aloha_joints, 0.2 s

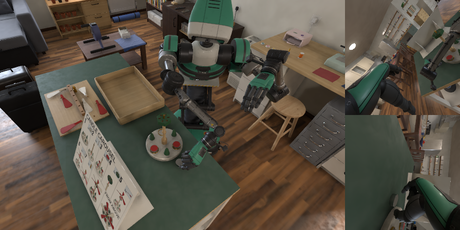R joints 105 -3 -111 48 50 -94 48, 678 -107 37, -15 -73 -66, 98 -19 -1, 32, tips 15 14 124, 16 79 125, 6 44 74, -10 40 66, -22 39 59. L joints 78 38 -20 114 63 -90 1, 556 149 309, 42 -6 -90, -65 67 -35, 96, tips 15 12 123, 21 -106 124, 4 -106 125, -13 -107 122, -28 -104 102. Torso joints 152. Base. Camera 1109 -154 834, -67 -2 -74, -5 100 2
[1.369, 0.665, -0.351, 1.997, 1.105, -1.577, 0.010, 1.00, 0.015, 0.012, 0.123, 0.021, -0.106, 0.124, 0.004, -0.106, 0.125, -0.013, -0.107, 0.122, -0.028, -0.104, 0.102, 1.839, -0.059, -1.937, 0.833, 0.878, -1.645, 0.841, 0.34, 0.015, 0.014, 0.124, 0.016, 0.079, 0.125, 0.006, 0.044, 0.074, -0.010, 0.040, 0.066, -0.022, 0.039, 0.059, 0.152, 0.000, 0.000, 0.000]

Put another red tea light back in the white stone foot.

[1.369, 0.665, -0.352, 1.997, 1.105, -1.577, 0.010, 1.00, 0.015, 0.012, 0.123, 0.021, -0.106, 0.124, 0.004, -0.106, 0.125, -0.013, -0.107, 0.122, -0.028, -0.104, 0.102, 1.839, -0.060, -1.936, 0.831, 0.877, -1.643, 0.841, 0.34, 0.015, 0.014, 0.124, 0.016, 0.079, 0.125, 0.006, 0.044, 0.074, -0.010, 0.040, 0.066, -0.021, 0.039, 0.059, 0.152, 0.000, 0.000, 0.000]
